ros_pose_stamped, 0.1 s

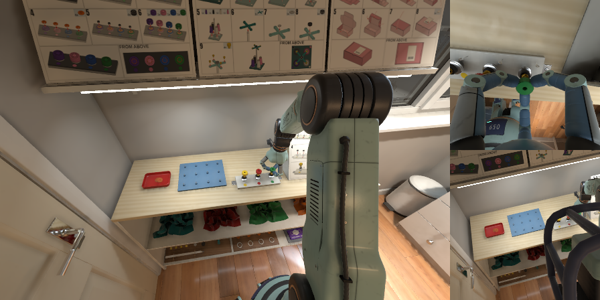R 416 -255 64, 0 0 -100, -66 -75 0, 22, tips 0 -19 132, 17 9 132, -16 9 132. Base. Head -25 42. Camera 48 175 666, 67 -31 -67, -42 -91 0
pose: {position: {x: 0.4159, y: -0.2552, z: 0.0638}, orientation: {x: -0.935, y: 0.355, z: 0.002, w: 0.001}}
gripper: {position: 0.0215}
thumb: {thumb_x: 0.0000, thumb_y: -0.0191, thumb_z: 0.1322}
index: {index_x: 0.0166, index_y: 0.0087, index_z: 0.1319}
middle: {middle_x: -0.0161, middle_y: 0.0088, middle_z: 0.1322}
base: {forward: 0.0000, left: 0.0000, turn_left: 0.000}
head: {pan: -0.435, tilt: 0.732}

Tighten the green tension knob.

pose: {position: {x: 0.4170, y: -0.2556, z: 0.0638}, orientation: {x: -0.834, y: 0.552, z: -0.003, w: 0.001}}
gripper: {position: 0.0068}
thumb: {thumb_x: 0.0000, thumb_y: -0.0141, thumb_z: 0.1297}
index: {index_x: 0.0083, index_y: 0.0049, index_z: 0.1267}
middle: {middle_x: -0.0092, middle_y: 0.0030, middle_z: 0.1263}
base: {forward: 0.0000, left: -0.0001, turn_left: 0.000}
